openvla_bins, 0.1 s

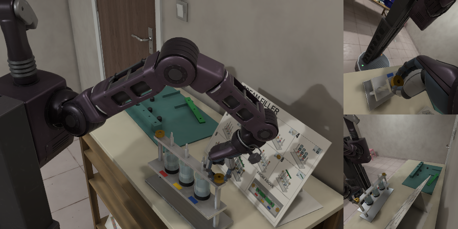R 129 167 994, 2 85 52, -95 -15 27, 21, tips 13 23 104, 20 56 105, 5 57 105, -8 34 54, -18 33 48. Base. Camera 862, -1 -85 -52

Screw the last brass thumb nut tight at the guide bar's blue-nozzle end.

127 128 128 128 158 146 19 128 128 128 128 128 128 128 128 128 128 128 128 128 128 128 128 128 128
